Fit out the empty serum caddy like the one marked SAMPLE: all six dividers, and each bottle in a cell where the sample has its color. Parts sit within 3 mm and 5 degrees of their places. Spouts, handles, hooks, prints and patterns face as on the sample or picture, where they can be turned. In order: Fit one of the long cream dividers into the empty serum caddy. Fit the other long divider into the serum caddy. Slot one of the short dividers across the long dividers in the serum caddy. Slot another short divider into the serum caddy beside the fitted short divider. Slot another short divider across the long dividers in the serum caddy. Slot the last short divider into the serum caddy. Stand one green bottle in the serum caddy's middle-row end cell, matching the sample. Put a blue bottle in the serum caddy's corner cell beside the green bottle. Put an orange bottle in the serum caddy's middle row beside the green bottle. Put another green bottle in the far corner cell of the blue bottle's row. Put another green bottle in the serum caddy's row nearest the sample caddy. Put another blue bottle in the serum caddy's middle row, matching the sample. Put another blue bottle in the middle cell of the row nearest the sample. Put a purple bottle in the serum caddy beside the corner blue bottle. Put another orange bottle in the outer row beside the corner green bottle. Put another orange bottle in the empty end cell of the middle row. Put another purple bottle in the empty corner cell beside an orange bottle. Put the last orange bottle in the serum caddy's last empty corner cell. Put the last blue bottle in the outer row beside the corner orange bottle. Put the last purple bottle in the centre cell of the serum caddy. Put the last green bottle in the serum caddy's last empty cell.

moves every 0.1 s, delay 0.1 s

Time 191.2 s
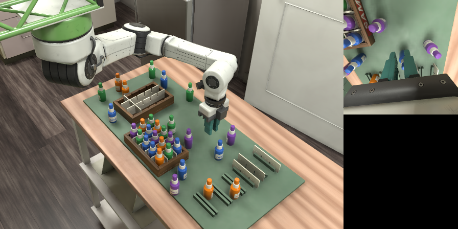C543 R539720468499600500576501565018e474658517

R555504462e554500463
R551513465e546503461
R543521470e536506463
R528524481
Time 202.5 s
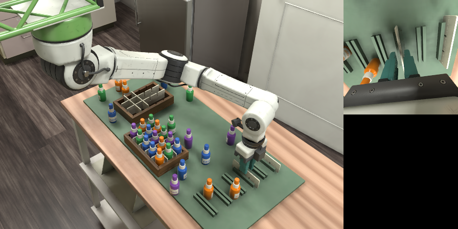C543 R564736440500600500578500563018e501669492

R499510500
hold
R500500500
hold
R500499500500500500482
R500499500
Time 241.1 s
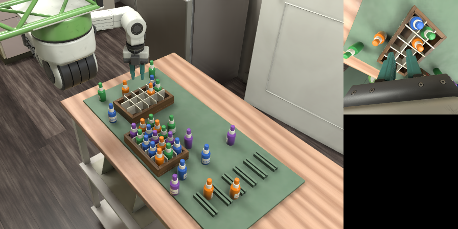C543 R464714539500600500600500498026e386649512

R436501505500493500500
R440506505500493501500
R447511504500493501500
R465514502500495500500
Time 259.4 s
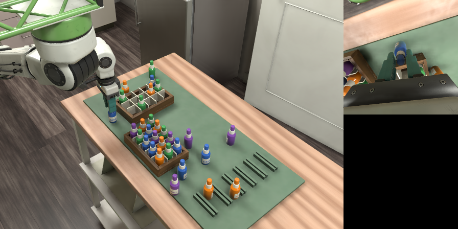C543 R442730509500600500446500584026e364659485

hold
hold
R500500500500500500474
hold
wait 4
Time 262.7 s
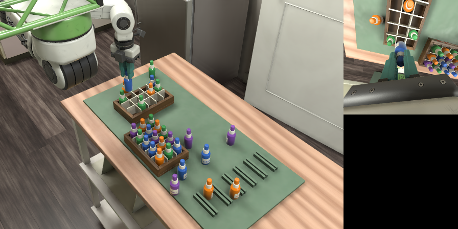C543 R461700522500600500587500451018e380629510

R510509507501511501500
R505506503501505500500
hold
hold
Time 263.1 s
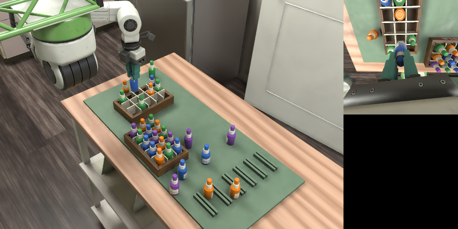C543 R465703525500600500577500436018e384634513

hold
R501507501
R501516502
R501525502
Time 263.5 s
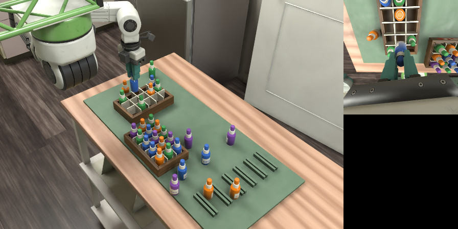C543 R465704525500600500577500436018e384635513

R500529500
R500526500
R500520500
R500522500
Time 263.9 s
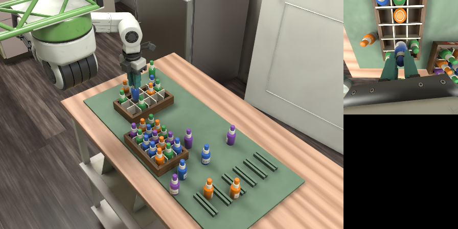C543 R465715525500600500577500436018e385642513

R500526500
R500524499
R500516499
R500508500
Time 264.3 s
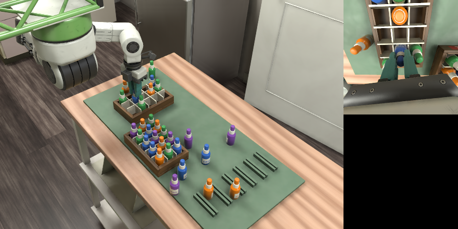C543 R466725525500600500577500436018e386648512

R500502500
hold
hold
R500500500500500500510
R500500500500500500508
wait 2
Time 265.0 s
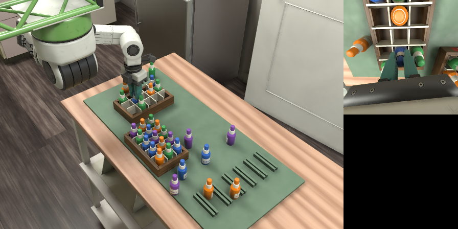C543 R466727525500600500577500436018e386649512

hold
hold
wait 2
R500491500
R500482500
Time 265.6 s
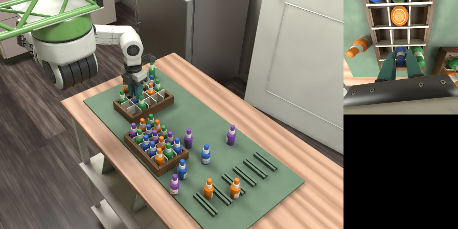C543 R466727525500600500577500436026e386649512

R501475497
R503473493
R511477478500501500500e507487507
R519486462
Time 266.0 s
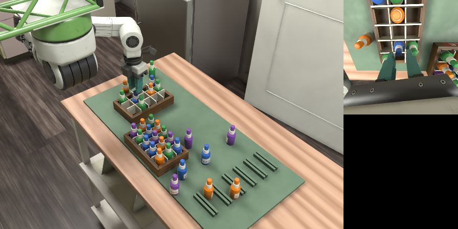C543 R467717523500600500577500436026e386644512

R526493449500502500500
R529498443
R530500441499502500500
R530500441499502500500
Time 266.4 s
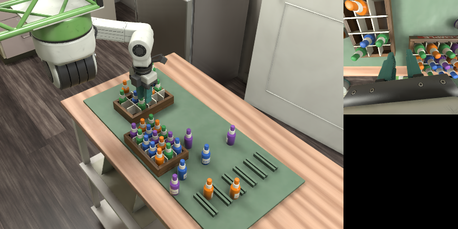C543 R478714501500600500575500434026e395645518

R530499441500502500500
R531500441500502500500
R531500441500502500500
R530500441500502500500
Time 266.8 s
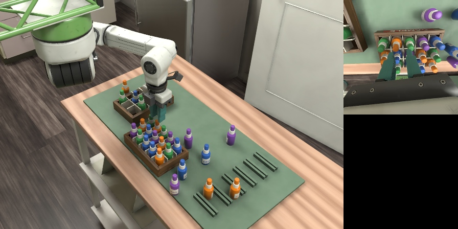C543 R491714476500600500573500432026e421653525

R530500440499502500500
R530501441499502500500
R528505445500502500500
R525510451500502500500e564510475
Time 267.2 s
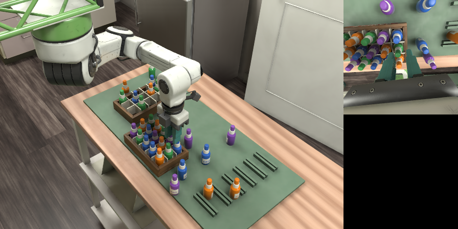C543 R504715452500600500571500429026e455663522

R517514466e544499483
R509514482e523497491
R503509494
hold
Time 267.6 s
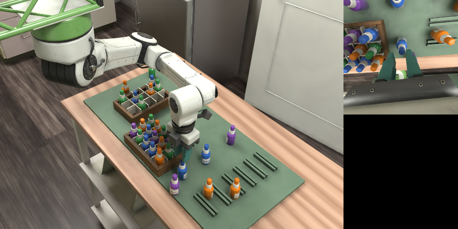C543 R511720439500600500570501429026e475665514

hold
hold
R501509500
R501518501
R501523501
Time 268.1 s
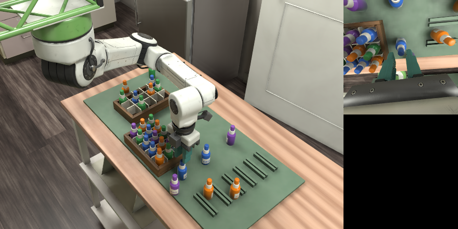C543 R511722439500600500570500428026e475666514

R500521500
R500513500
hold
hold
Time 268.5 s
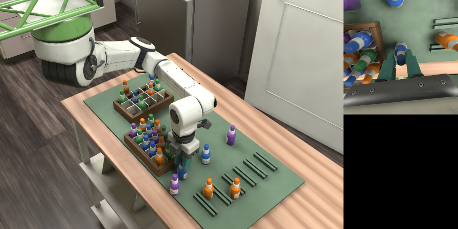C543 R511730439500600500570500428026e473669513

hold
R500500499500500500474
hold
hold
hold
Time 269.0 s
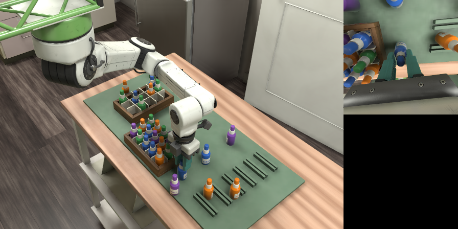C543 R511730439500600500570500428026e473669513

hold
hold
hold
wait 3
R500491500500499500500
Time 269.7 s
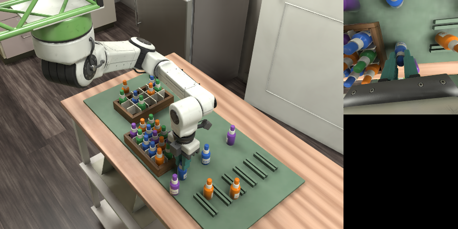C543 R511730439500600500570500429018e473669513

R500480500500497500500
R500464501500491500500
R498452504500484500500e506483505
R494449516500474500500e498468514
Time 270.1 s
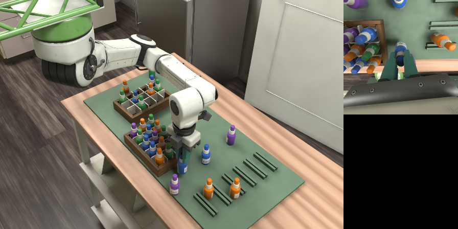C543 R511719440500600500576500435018e474667513

R489454530500466500500e483452525
R484463544500461500500e459460528
R480474552500458501500e439480524
R478485557500456501500e427493518
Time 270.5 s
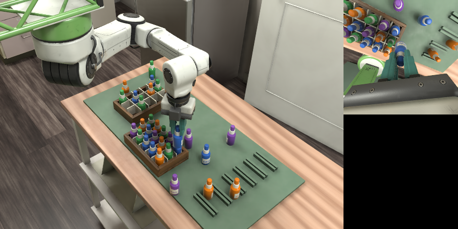C543 R506701454501600500598499481018e466651523

R478492559500456500500e423497510
R478496559501457500500e426499503
R478499560501457500500e430500496
R479500560500457500500e437500491
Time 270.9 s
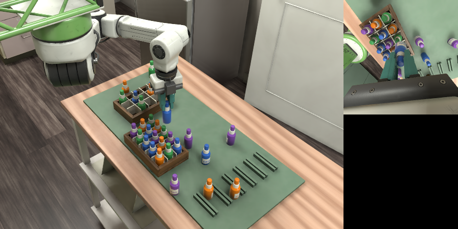C543 R496698479500600500590500544018e434649527

R478500560500457500500
R478500559500457500500
R478500559501458501500
R479502558501464501500
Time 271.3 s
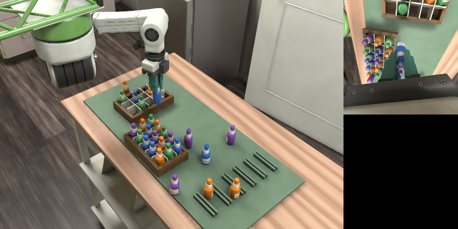C543 R487698504500600499546500589018e408650522

R481506553500471500500e477499490
R487510537500480500500
R492511521501488500500
R497508508501495500500
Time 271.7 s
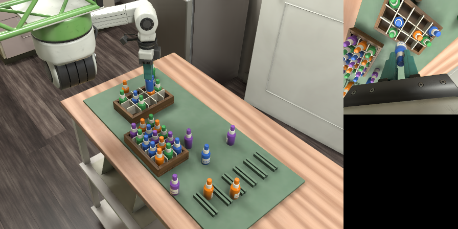C543 R479702523500600499509501600018e398651518

hold
hold
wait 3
R501499499
hold
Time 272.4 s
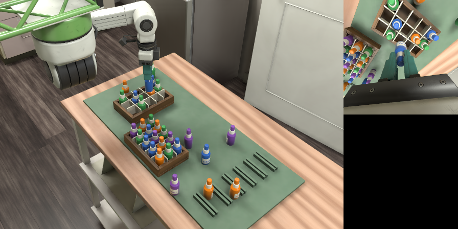C543 R479703525500600500506500600018e397652517

hold
hold
R499507499
R498516498
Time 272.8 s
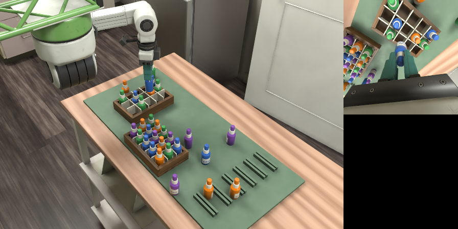C543 R479703525500600500506500600018e397652517

R498525498
R499529499
R500525500
R500520500
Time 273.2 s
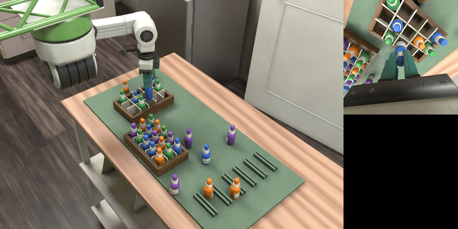C543 R479714524500600500506500600018e397657515

R500522500
R500527500
R500523500
R500516500
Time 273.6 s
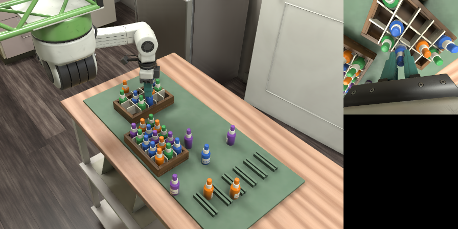C543 R479724524500600500506500600018e397663513

R500508499
hold
R500500500
hold
R500500500500500500510
R500500500500500500508
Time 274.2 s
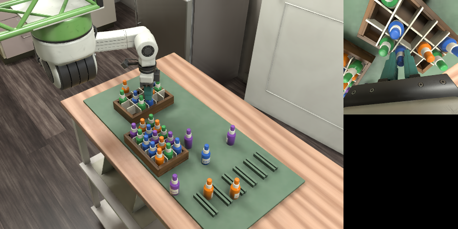C543 R479727524500600500506500600018e397665512

hold
hold
hold
hold
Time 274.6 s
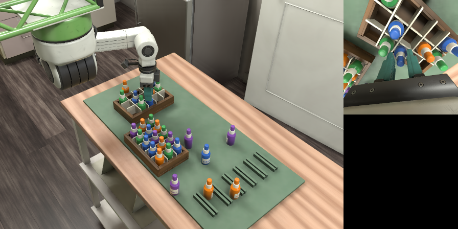C543 R479727524500600500506500600027e397665512

hold
hold
R500490500e500492503
R501481500
R503474498
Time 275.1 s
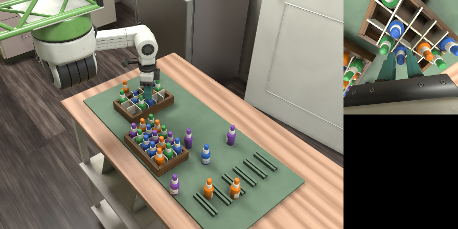C543 R479724524500600500506500600026e397664512

R509473494500499500500
R526478485500498500500
R542487475500498500500
R554495468500497500500e555505518
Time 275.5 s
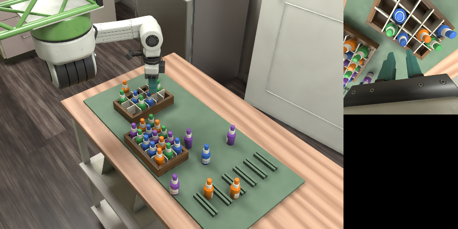C543 R486715520500600500505500600026e401660516

R558498466500495500500e563505515
R560500465500495500500e567507510
R561500465500495500500e569507504
R561500465500495500500e569505499
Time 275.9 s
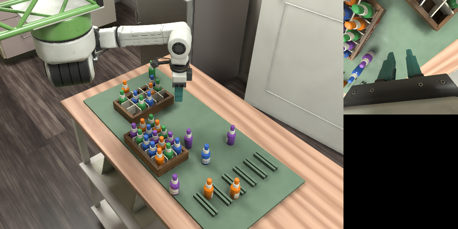C543 R511714506500600500498500600026e427662523

R560499465500495499500e568502494
R560500465500495499500e566501489
R559501465500495499500e565500484
R557505467500496499500e560499480
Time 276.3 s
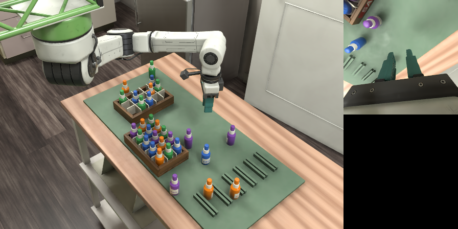C543 R537714491500600500490500600026e457663521

R551510471500497499500
R535514480500497500500
R519515489
R507509497
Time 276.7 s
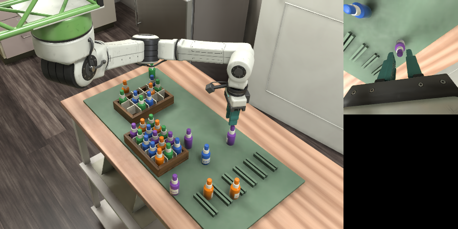C543 R555719480499600500486500599026e479664512

R502503500
hold
hold
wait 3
R499500501
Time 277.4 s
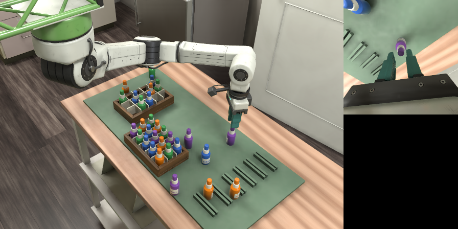C543 R557720480500600500486500599026e480665511

hold
hold
hold
R500509499
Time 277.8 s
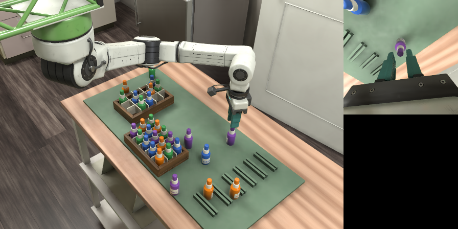C543 R556720480500600500486500599026e480665511

R500518498
R500523499
R500521499
R500513500
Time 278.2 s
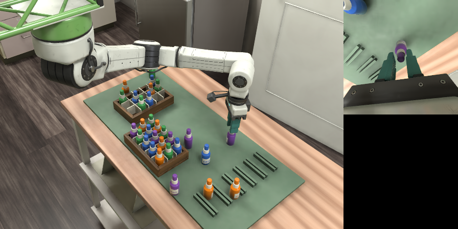C543 R556728480499600500485500599026e480668510

R499505500
hold
hold
R500499500500500499474
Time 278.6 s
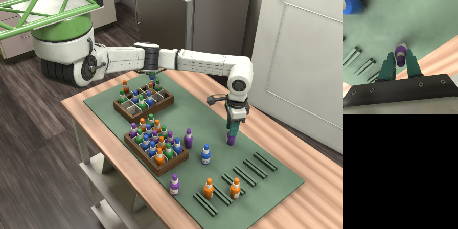C543 R556730480499600500486500599026e479670509

hold
hold
hold
hold
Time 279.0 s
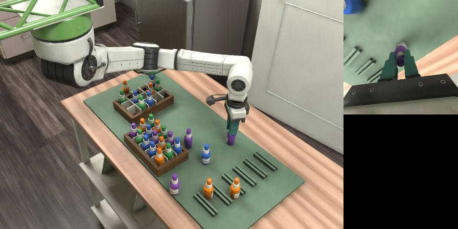C543 R556730480500600500486500599019e479670509

hold
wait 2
R500491500
R499480501e502488506
R492464506e497482512
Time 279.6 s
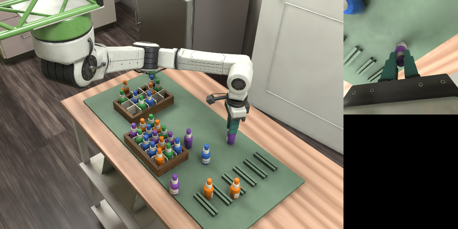C543 R556728480500600500486500599018e479670509

R483453513500502501500e488479517
R471451522500503500500e475479522
R462457530500503500500e463481524
R454466537500503501500e453474527
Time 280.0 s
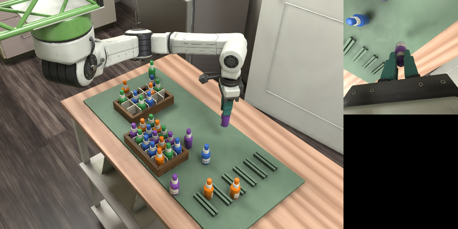C543 R547709487501600500488500599018e473661516

R450474540500504501500e446473525
R447482541500505501500e439482519
R446488542499504501500e438491511
R446494543499504501500e437496505
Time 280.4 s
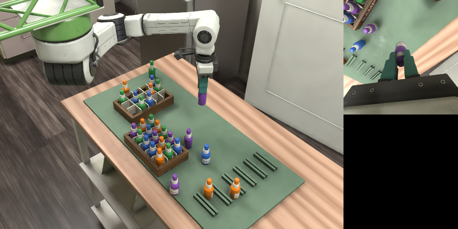C543 R526699503500600500494500600018e451652526

R446498543500504500500e437497500
R445500543501504500500e439496496
R446500543500504500500e442496492
R446500543500504501500e446495489
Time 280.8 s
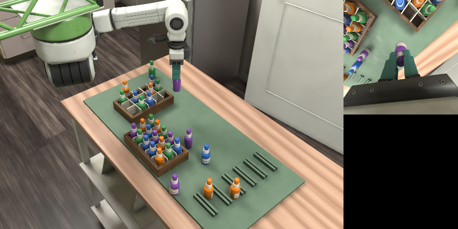C543 R503698522501600500500500600018e424651526

R446500542500504501500e451495487
R448502541500503500500e455496485
R453505537500503500500
R467509526
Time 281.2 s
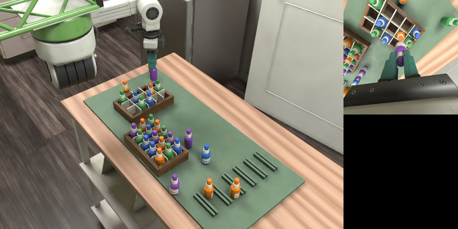C543 R480699539501600499505501600018e402649520

R482512514
R493508506501501500500
hold
hold
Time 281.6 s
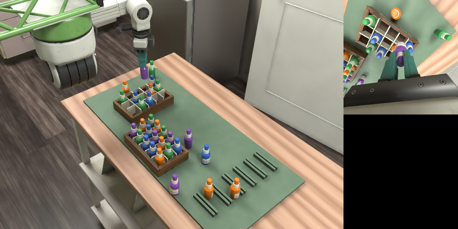C543 R473703545500600500507500600018e395650517

hold
hold
hold
R501500499
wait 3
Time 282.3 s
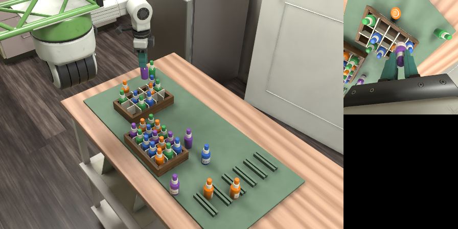C543 R473703545500600500507500600018e395650517

R500507500
R500516500
R500525500
R500529500
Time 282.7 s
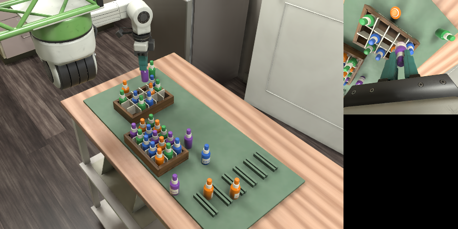C543 R473708545500600500507500600018e396652516

R500526500e501510497
R500520500
R499521500
R500526499
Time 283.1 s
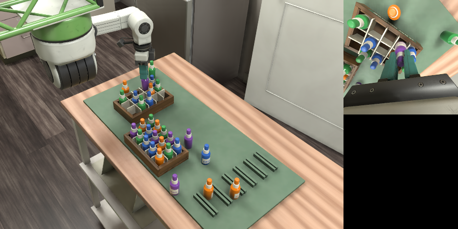C543 R473718545500600500507500600018e396657515

R500523499
R500516500
R500507500
R500502500
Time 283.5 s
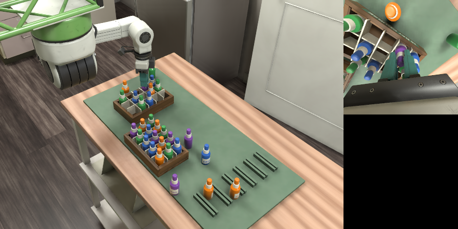C543 R473727545500600500507500600018e397662513

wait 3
R500500499500500500510
R500500499500500500508
hold
R500500500
